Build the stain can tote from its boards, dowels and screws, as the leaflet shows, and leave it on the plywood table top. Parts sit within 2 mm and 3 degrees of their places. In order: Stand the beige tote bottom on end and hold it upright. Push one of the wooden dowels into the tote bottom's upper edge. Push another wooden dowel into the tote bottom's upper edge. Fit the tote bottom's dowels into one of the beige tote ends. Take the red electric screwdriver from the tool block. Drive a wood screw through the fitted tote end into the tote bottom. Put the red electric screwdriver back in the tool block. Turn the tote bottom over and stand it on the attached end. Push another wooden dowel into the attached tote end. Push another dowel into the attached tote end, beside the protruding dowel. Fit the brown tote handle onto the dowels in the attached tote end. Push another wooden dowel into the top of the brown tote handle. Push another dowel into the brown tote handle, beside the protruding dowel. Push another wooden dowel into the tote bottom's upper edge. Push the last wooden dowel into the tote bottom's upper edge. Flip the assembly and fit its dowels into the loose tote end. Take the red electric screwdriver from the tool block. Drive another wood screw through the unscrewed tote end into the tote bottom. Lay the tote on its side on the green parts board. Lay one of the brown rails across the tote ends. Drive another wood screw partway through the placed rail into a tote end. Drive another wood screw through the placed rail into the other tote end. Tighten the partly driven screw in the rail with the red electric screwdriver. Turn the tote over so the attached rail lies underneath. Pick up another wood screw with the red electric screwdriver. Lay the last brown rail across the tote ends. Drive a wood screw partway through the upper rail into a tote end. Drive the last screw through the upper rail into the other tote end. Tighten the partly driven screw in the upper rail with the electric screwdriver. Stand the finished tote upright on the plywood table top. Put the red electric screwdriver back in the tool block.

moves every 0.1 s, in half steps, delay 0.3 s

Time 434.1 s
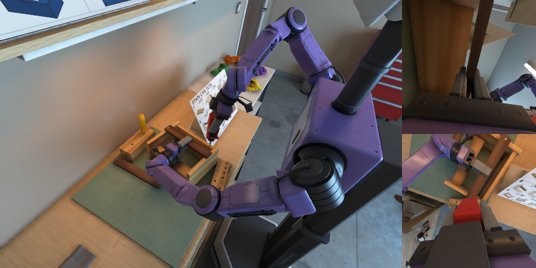C544 R520644400473596499498500600046e586563460 L500687423563500578500400500016e517653325

R495530505
hold
hold
R493530505
hold
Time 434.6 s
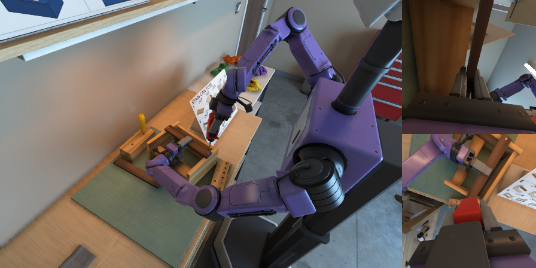C544 R520644400473596499498500600046e586563460 L500687423563500578500400500016e517653325

hold
hold
R495530505
hold
hold
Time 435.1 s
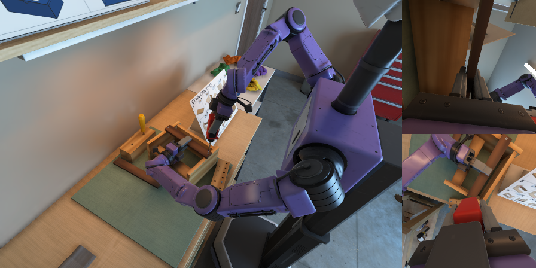C544 R520645400473596499498500600046e586563460 L500687423563500578500400500016e517653325

hold
R493528505
hold
hold
hold
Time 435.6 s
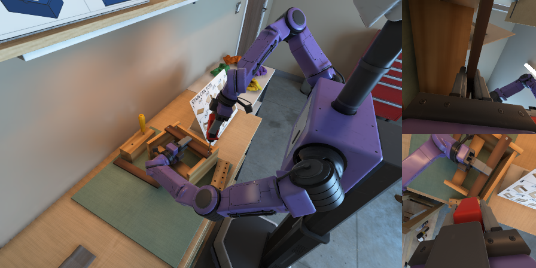C544 R520645400473596499498500600046e586563460 L500687423563500578500400500016e517653325

R495528505
R495530505
hold
R493530505
hold
